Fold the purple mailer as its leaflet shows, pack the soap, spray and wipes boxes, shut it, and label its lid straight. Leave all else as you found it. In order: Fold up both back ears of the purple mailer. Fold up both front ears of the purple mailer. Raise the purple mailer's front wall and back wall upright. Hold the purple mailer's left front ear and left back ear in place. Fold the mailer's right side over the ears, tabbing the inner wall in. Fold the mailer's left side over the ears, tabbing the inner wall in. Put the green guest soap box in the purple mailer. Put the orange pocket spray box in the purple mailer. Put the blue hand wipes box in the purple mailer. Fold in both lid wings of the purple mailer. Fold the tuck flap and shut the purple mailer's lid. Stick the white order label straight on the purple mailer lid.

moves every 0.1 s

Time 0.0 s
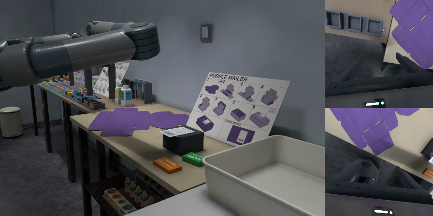C513 R433551529500600500581500441128e481495460 L376556643500600500581500441128e295501621

R499499499 L499499499
B502502496
B507508486
B513517473
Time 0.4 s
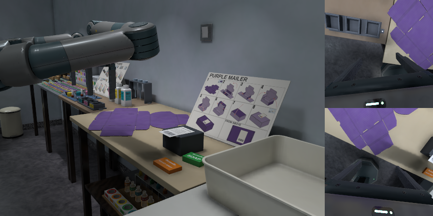C513 R434551528500600500579500439128e481495459 L381556643500600500579500439128e297501623

B520525460
B527532448
B533537438
B537541430
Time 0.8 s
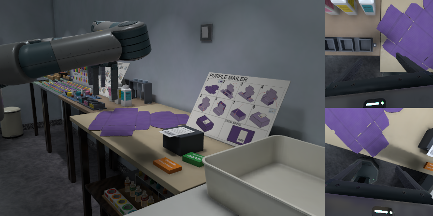C513 R439551527500600500568500427128e475495452 L404557650500600500568500427128e317501641

B539544425
B540545422
B540544423
B539542426
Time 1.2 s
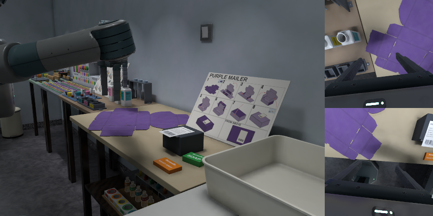C513 R445551524500600500550500413128e464495442 L439557651500600500550500413128e351501662

B535540432
B531536439
B525530450
B519522462
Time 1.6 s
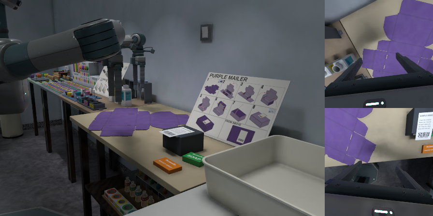C513 R450551520500600500535500406128e453494436 L465557647500600500535500406128e382501673

B512514475
B506507488
hold
hold
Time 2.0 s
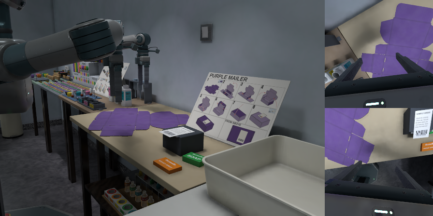C513 R451551519500600500532500405128e450494435 L470557645500600500532500405128e391501675

hold
hold
hold
hold
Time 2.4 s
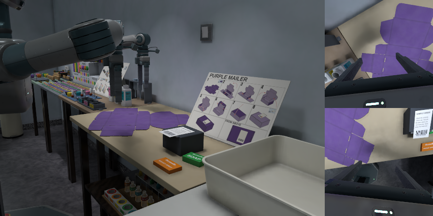C513 R451551519500600500532500405128e451495435 L470557645500600500532500405128e391501674

hold
Re501500501 Le502499499
Re501498501 Le502498499
R499500500e502497500 Le502497499
Re502496500 Le502496500
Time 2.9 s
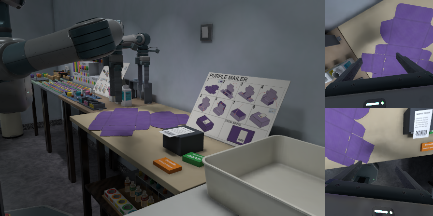C513 R451551519500600500532500405128e451494435 L470556645500600500532500405128e391500675

Re502495500 L499500500e502495500
Re502494500 Le501494500
Re502493500 Le501493500
Re502492500 Le501491500
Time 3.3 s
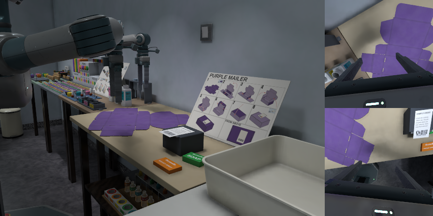C513 R451551519500600500532500405128e451492435 L470557645500600500532500405128e390498675

Re502491500 Le502490500
Re502491500 Le502490500
Re502491500 Le502491500
Re502491500 Le502491500
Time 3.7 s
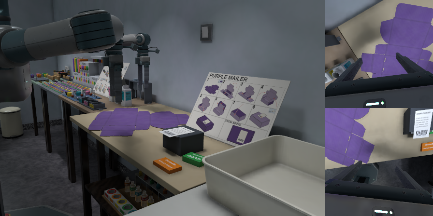C513 R450551519500600500532500405128e452488435 L470557645500600500532500405128e390495676

Re502490500 Le502490500
Re502489500 Le502489499
Re502489500 Le502489499
Re502489501 Le502488499
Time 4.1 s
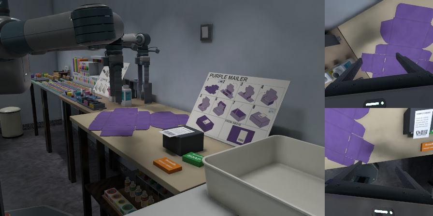C513 R451551519500600500532500405128e452485434 L470557645500600500532500405128e390491676

Re502488501 Le502487499
Re502487501 Le502486498
Re501487501 Le502486497
Re501487501 Le502486497
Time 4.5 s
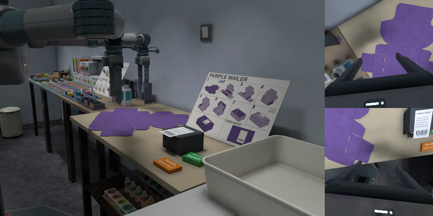C513 R451551519500600500532500405128e452481434 L470557645500600500532500405128e390486676

Re501487501 Le502486497
Re501487502 Le502486497
Re501487502 Le502486496
Re501487502 Le503487496
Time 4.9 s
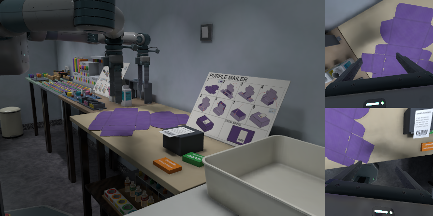C513 R450551519500600500532500405128e453476435 L470557645500600500532500405128e390482676

Re501488502 Le502489496
Re500489502 Le503488496
Re500489502 Le503489496
Re500490502 Le503489496
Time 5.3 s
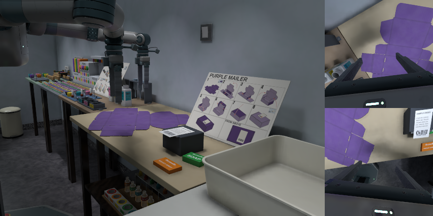C513 R450551519500600500532500405128e453472435 L470557645500600500532500405128e391477675

Re500491502 Le502490496
Re500491502 Le503491495
Re500492502 L498498500e503493495
Le503493496
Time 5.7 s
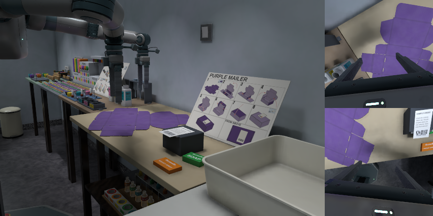C513 R450551519500600500532500405128e453469435 L470557645500600500532500405128e391474674

R499498500
Re500497502 Le503498497
hold
hold
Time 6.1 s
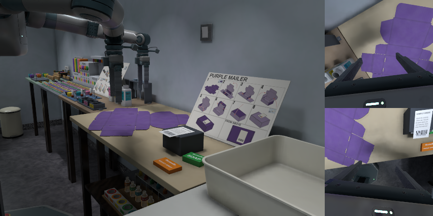C513 R451551519500600500532500405128e452468436 L470557645500600500532500405128e391473674

hold
hold
R501502504500500500460 L499501500500501500460
R504507510500500500460 L499504500500501500460
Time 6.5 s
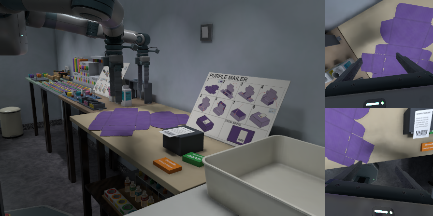C513 R451551519500600500532500405126e453468436 L470557645500600500532500405128e391473674

R511517521501502500460 L498511500499503500460
R517525532501505500460 L498518501498506499460
R522532541502508500469 L497527502497509499460
R524536547503511500500 L497534503497511499485
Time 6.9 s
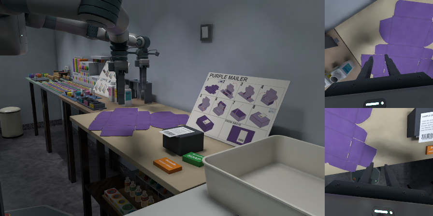C513 R455558528499600501528501404040e456473444 L469562645500600498526498404044e390476674

R526537549504512499500 L497539504497512499500
R526539550504513499500 L497541503497513499500
R526540550504513499500 L497541502497513499500
R525541549504513500500 L497540502497512499500e501523490
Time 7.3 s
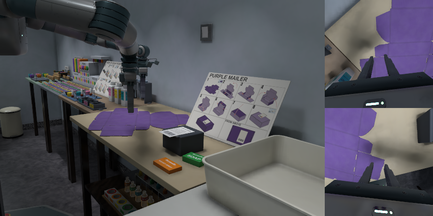C513 R464571543499600504515504401040e458482458 L469575646500600495513495401040e389483672

R524541546504510500500 L497536502497509499500e502519490
R521540541503507500500 L498530502498506499500
R516534530502504499500 L498522501
R510526518 L499514500
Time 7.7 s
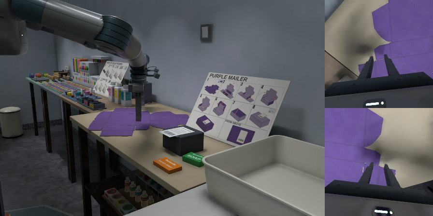C513 R471584557499600507506507400040e458490472 L468585647500600492505492400040e390489670

R505515509
hold
L499500499
hold
